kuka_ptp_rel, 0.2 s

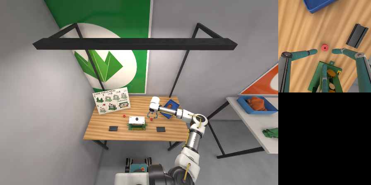R joints 88 43 -99 108 85 -81 -105, 563 -166 108, 0 0 -100, -98 17 0, 52, tips 0 -32 199, 28 16 199, -28 16 199. Torso joints 442. Base. Camera 60 -10 1115, 66 -1 -76, -2 -100 0

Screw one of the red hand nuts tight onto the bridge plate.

PTP_REL {A1 -1.07, A2 -0.08, A3 -1.97, A4 -0.75, A5 -1.63, A6 2.78, A7 -10.21}
GRIP(51.7)
